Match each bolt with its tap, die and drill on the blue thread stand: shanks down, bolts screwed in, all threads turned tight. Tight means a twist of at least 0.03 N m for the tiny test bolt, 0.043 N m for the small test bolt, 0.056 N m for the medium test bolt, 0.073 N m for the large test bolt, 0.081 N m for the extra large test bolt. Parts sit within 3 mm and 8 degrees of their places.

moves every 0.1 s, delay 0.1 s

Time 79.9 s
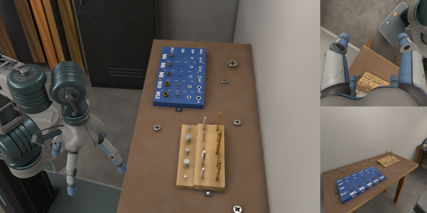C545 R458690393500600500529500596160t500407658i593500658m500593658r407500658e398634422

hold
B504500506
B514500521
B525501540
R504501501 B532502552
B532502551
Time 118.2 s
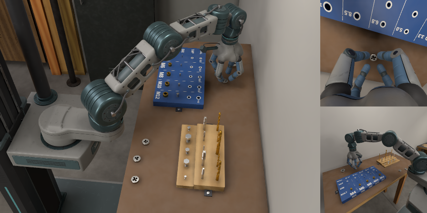C545 R565734528500600500558500581035t500473657i527500657m500527657r473500657e505665487

R501505500
R501506500
R501506500
R500506500
R500505500
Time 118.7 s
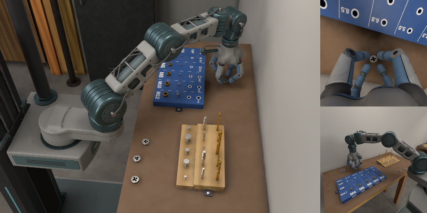C545 R566737528500600500558500581035t500473657i527500657m500527657r473500657e506667487

R500505500
R500506499
R500506499
R500505500
R500500500
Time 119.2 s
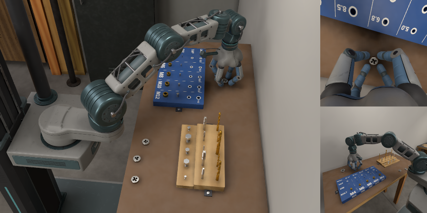C545 R566740528500600500558500581035t500473657i527500657m500527657r473500657e506667487

hold
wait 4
R500501500
R500502500t500504500i496500500m500495500r505500500
hold
Rt500504500i496500500
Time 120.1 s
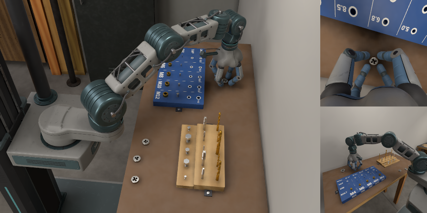C545 R566740528500600500558500581033t500474657i526500657m500526657r474500657e506667487

Rt500504500i496500500m500495500r505500500
Rt500504500i496500500m500495500r505500500
Rt500504500i496500500m500495500
R500503500t500500501i495500500m500499500r501500500
R500503500t500502499i497500498m500496498r504500498
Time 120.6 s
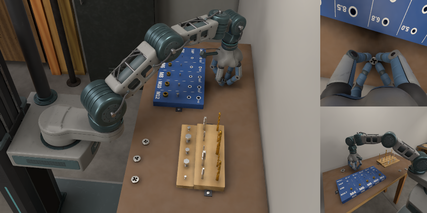C545 R566740528500600500558500581021t500479658i521500658m500520658r480500658e506667487

Rt500504497i494500496m500492496r508500496
hold
Rt500504498i494500497m500493497r507500497
Rr506500498
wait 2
R498502491
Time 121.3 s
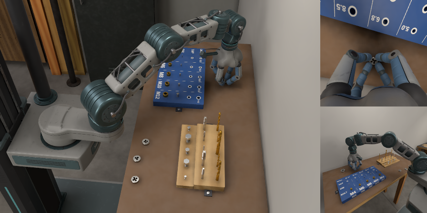C545 R566740528501600500558499581020t500480657i520500657m500519657r481500657e506667487

R495501482
R493501471
R492501466
R491501464
R491501463
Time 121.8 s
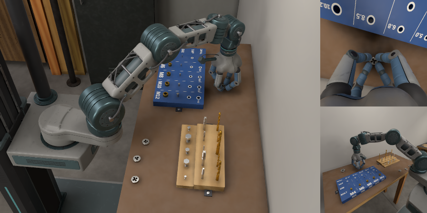C545 R563740518501600500558499581020t500480657i520500657m500519657r481500657e503662479

R491501464
R491501464
R491501464
R491501464
R491501464
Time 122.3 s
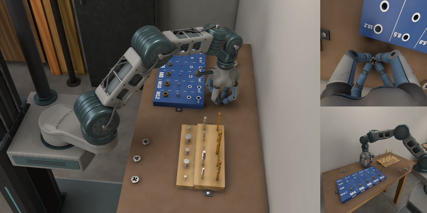C545 R559740499501600500558499581020t500480657i520500657m500519657r481500657e497655465

R490501466
R484501470
R476501476e481491480
R469501485
R466501492
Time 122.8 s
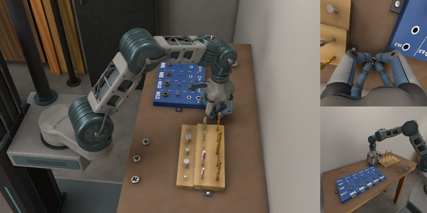C545 R551740482501600500558499581020t500480657i520500657m500519657r481500657e489650453

R470501498
R475501499
R475501498
R471501497
R466501498
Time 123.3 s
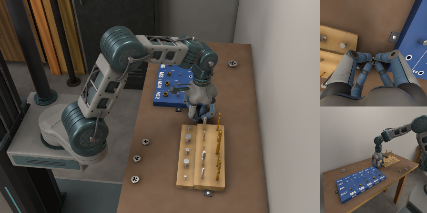C545 R536740480501600500558499581020t500480657i520500657m500519657r481500657e478644448

R464501499
R463501500
R463501499
R463501499
R463501499
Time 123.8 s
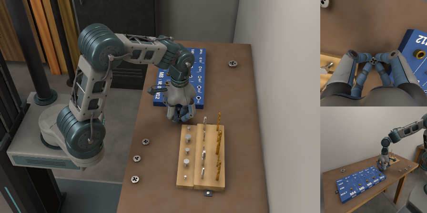C545 R518740479501600500558499581020t500480657i520500657m500519657r481500657e465639443

R464501500t500503499i495499498r507499497
R464501500
R464501501
R465501502
R473501505
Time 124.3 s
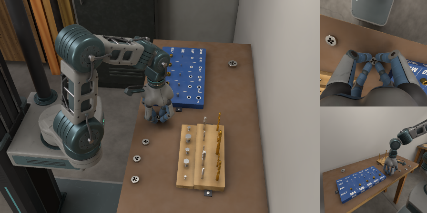C545 R498740478501600500559499581020t500480657i520500657m500519657r481500657e454635437

R482501506
R491501504
R496501502
hold
hold
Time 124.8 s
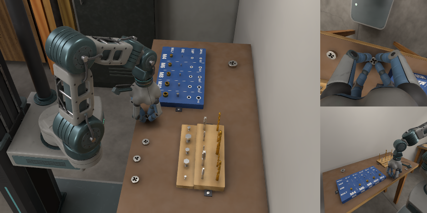C545 R490740479501600500558499581020t500480657i520500657m500519657r481500657e450634435

R500499501i496499499m500495498r505499498
R500498501t500501499i499500499m500498499r502500499
R501498501t500499500i501500500m500501500r499500500
Rt500497500i503500500m500503500r497500500
Rt500495500i505500500m500505500r495500500
Ri504500500m500506500r494500500
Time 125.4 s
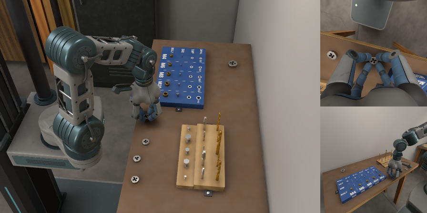C545 R490740480500600500558500581023t500478657i522500657m500520657r480500657e450634435

Ri503500500m500505500r495500500
hold
R500499500t500499501
R500492500i501500501
R500485500500498500500
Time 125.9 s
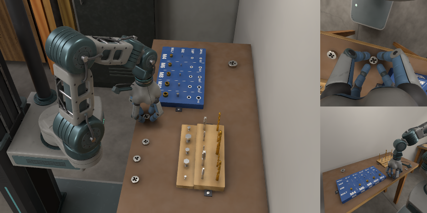C545 R490740480500600500558500581033t500474657i526500657m500526657r474500657e450634435

R500479500500493500500
R500477500500487500500
R500477500500484500500
R500479500500483501500
R500482500499484501500
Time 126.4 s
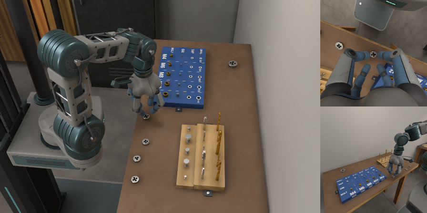C545 R490729480501600501545499590034t500473658i527500658m500527657r473500657e446634430

R501486500499487500500
R500493501500490500500
R500500500500492500500
R500509500500491500500
R500515500500490500500
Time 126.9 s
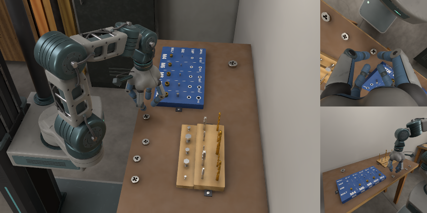C545 R490723480500600500523500597034t500473658i527500658m500527657r473500657e445634429

R500515500500491500500
R500512500500494500500
R500506500
hold
hold
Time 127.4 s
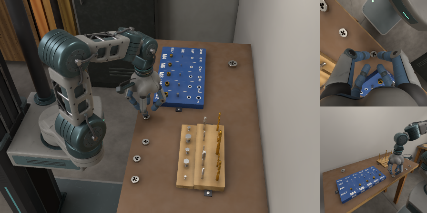C545 R490730480500600500510500599034t500473658i527500658m500527657r473500657e447634431

Rt500499500i501500500m500501500r499500500
Rt500490503i515500504m500510503r486500504
Rt500469506i548500504m500531506r456500506
Rt500451503i576500493m500552503r427500495
Rt500450497i578500479m500556497r421500480
Rt500463494i554500476m500540494r443500476
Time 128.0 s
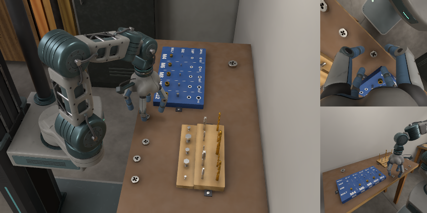C545 R490730480500600500511500599072t500453663i554500663m500544662r448500664e447634431

hold
Ri512500490r487500490
Ri505500496r494500495
R500500499t500505500i503500498m500494500
R500496495500502500500t500512500m500488500
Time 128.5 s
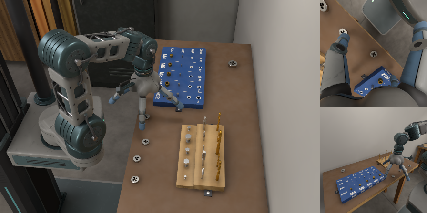C545 R490730480500600500511500599160t500407658i623500639m500593658r377500639e447634431

R500493489499506499500m500488500
R500495482499511498500t500510499m500489499
R500500476498515498500t500510499m500489499
R500503474498517498500t500511500m500489500
R500505476498517498500t500512500m500488500
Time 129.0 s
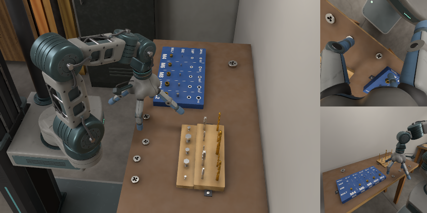C545 R490728473502600499525501597134t500423657i624500638m500576657r376500638e442634426

R500505477498517498500t500512500m500487500
R501506478498517497500t500512500m500488500
R501507477499517497500t500512500m500488500
R500507478499517497500t500512500m500488500
R500508477499516497500t500512500m500488500
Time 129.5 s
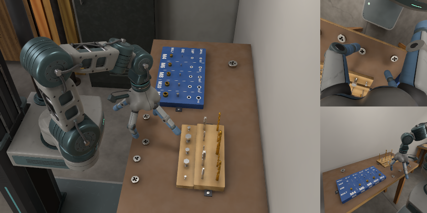C545 R490731460505600495554501584098t500442658i624500638m500559657r376500638e437634422

R500509479499514497500t500512492m500488495
R500510484499510498500t500512482m500488486
R500509491499506499500t500513473m500488478
R500506496t500511478m500488475
Rt500510487m500489482
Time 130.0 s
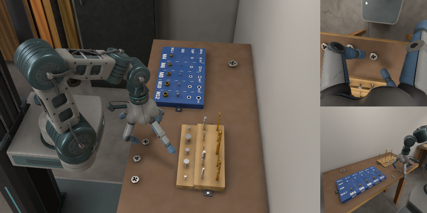C545 R491736451508599492571500570058t500463640i624500638m500540646r376500638e434634421

Rt500503496m500491490
Rt500504499m500498496
Rt500501500m500498499
Rt500503498i499500501m500496497r501500501
Rt500501500i500500499m500499500r500500499
Rt500503498i499500501m500496497r501500501
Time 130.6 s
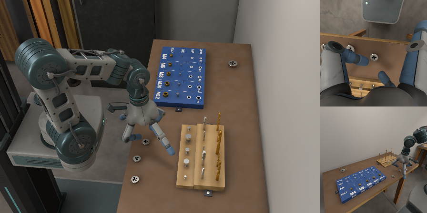C545 R490736450508599492572500570036t500472627i624500638m500528627r376500638e435634421

R500505500t500500501i501500499m500500501r499500499e500499506
R500511500
R499512500t500499501
R501510501
R500506500
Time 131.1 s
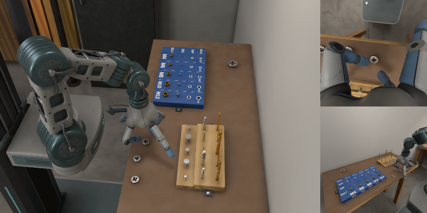C545 R490740450508599491572500570034t500473628i625500638m500526627r376500638e436634424

hold
hold
R501500500
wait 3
R500501500
R500503499
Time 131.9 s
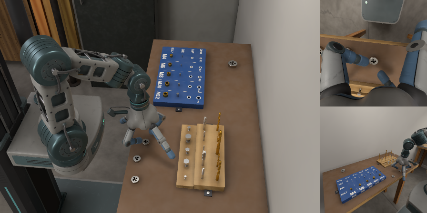C545 R491741450508599492572500570034t500473628i625500638m500527627r375500638e437634424

R500504499
R500505499
R499505499
R499506499
R500506500
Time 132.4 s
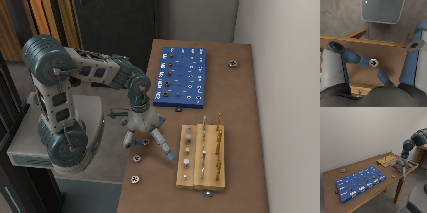C545 R491743450508599492572500570034t500473628i625500638m500527627r375500638e438634425

R500506500e500502504
R500505500e499503504
R499505500e501502503
R501505500
R500506500
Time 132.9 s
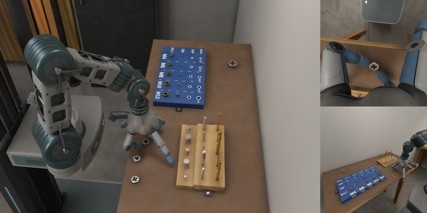C545 R490746450508599492572500570034t500473628i625500638m500527627r375500638e439635427

R499505500
R500505500
R500499500
R500499500m500501501
hold
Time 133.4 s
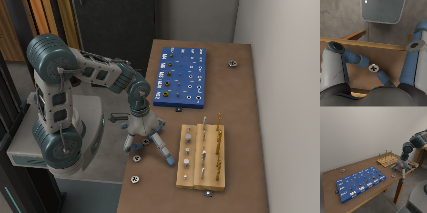C545 R490748450508599492572500570034t500473627i625500638m500526627r375500638e439635427

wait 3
R500501501
R500502500t500505500m500495500
R500502500
Rt500505500
Rt500504501m500496501
Rt500504501m500496501
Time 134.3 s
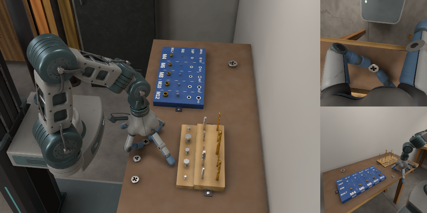C545 R490748450508599492572500570025t500478627i625500638m500522627r375500638e439635427

Rt500502501m500496501
Rt500500499i499500501m500499499r501500501
Rt500501498i496500504m500498497r505500504
Ri493500506r506500506
Rt500502499i493500506m500497498r507500506
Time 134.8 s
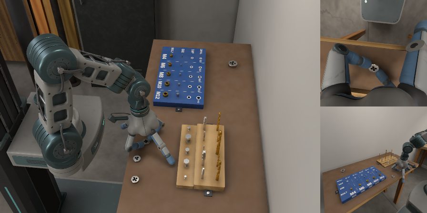C545 R491748450508599492572500570021t500480627i624500639m500520627r377500639e439635427

Ri493500505m500497499r507500505
Ri493500505r507500505
Ri493500505r507500505
R500500500i493500505r507500505
R499493501i493500505r507500505
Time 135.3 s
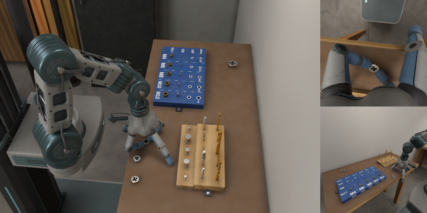C545 R491748450508599491572500570020t500481627i613500647m500520627r383500644e439635427

R499484504501499501500i493500504r507500505
R498477516501498501500r507500505
R498475530500496501500r507500505
R500478542500494501500i497500501r507500504
R504483548501492501500
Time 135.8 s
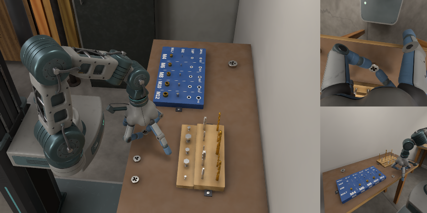C545 R490739456508599492569500572020t500481627i604500653m500520627r392500650e437634425

R507488550501492501500
R510490551500491501500r502500501
R512491551500490501500
R514492550501490501500
R516492549501490501500
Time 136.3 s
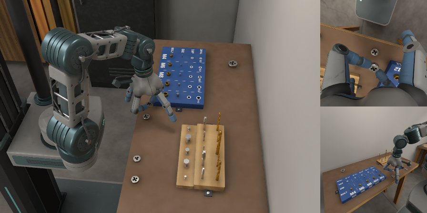C545 R493732483507600493557501582020t500481627i602500653m500520627r397500653e449635436

R517493549501489501500
R519494549501489500500
R520495548501490500500
R521496548501490500500e521514536
R522497548501490500500
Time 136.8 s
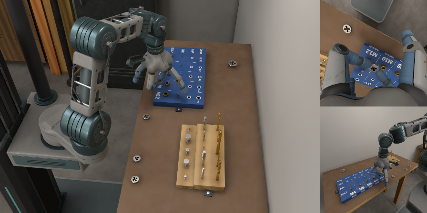C545 R503729509506600496540501591020t500481627i602500653m500520627r398500653e462639455

R524498546501490500500
R525500546501491500500
R526503545501492500500
R526506543501493499500
R524512537501494499500
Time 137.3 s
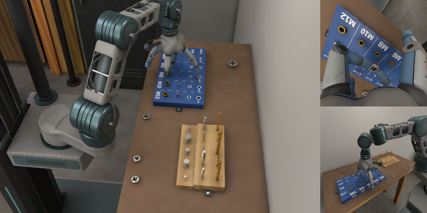C545 R515728534505600497524501597020t500481627i602500653m500520627r398500653e474647476

R519518528501495499500
R511518515
R504515505
R500508500
R500503499501500500500
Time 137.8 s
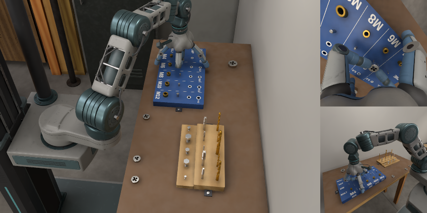C545 R523736546506600498517501599020t500481627i602500653m500520627r398500653e481655488

R500500499
hold
hold
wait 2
R500501499
R500502499
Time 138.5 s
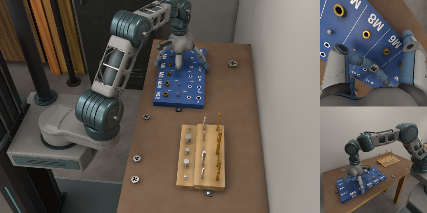C545 R523737546506600499517500599020t500481627i602500653m500520627r398500653e481655488

R500504499
R500505500
R500506500t500501500i502500500r498500499
R500506500i503500499r497500499
R500506499i504500498r497500498
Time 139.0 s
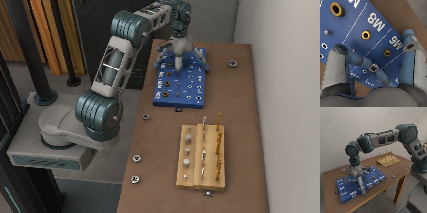C545 R523739546506600499517500599020t500481627i605500652m500520627r395500652e482655488

R500505500m500498498
R500504500
hold
hold
hold
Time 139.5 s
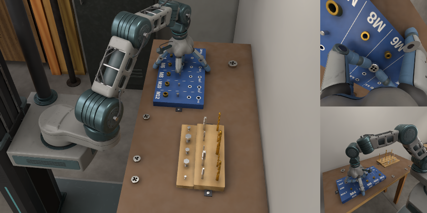C545 R523741546506600499517500599020t500480628i609500650m500520627r391500649e482656488

Rt500501499m500499499r500500501
Rt500499500i499500500m500500501r500500501
Rt500498500i499500500m500502500r500500499
Rt500496500i500500501m500504500
Rt500496500i499500501m500504499
Ri500500501r502500501
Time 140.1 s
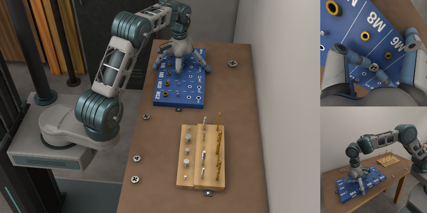C545 R523741546506600499517500599025t500478628i609500650m500522627r390500649e482656488

Ri499500500r501500500
Ri499500500r502500500
Ri495500502r500500499
hold
Ri499500500r501500500
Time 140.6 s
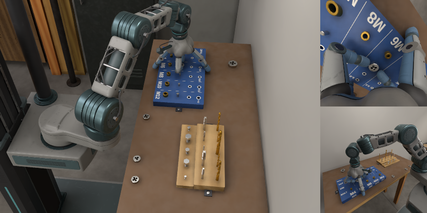C545 R523741546506600499517500599030t500475628i609500650m500525627r391500649e482656488

hold
Ri499500500r501500501
R500496500
R500489500i498500501
R500481498t500498500i505500497m500502501r493500495
R498474496i508500495r490500493
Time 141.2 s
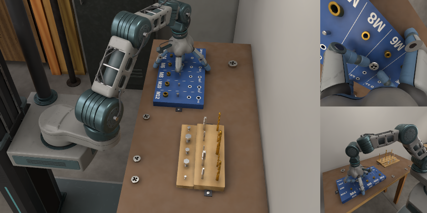C545 R523739546506600499517500599030t500475628i607500650m500525627r391500649e482655488

R493474486i513500491r490500493
R485479471499499499500i511500492r492500494
R480486459i509500493r494500495
R477493455500499499500r495500496e477484457
R476498454500498500500
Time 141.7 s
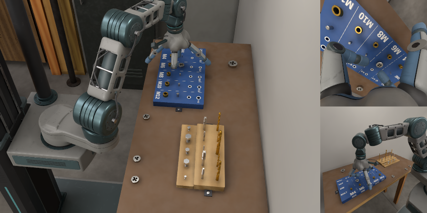C545 R518728535507600499516500599034t500473628i621500641m500527627r379500641e475647477

R476501453499498500500
R476502453499498499500i501500499
R476504453
R477505453499499500500
R477506454499499500500
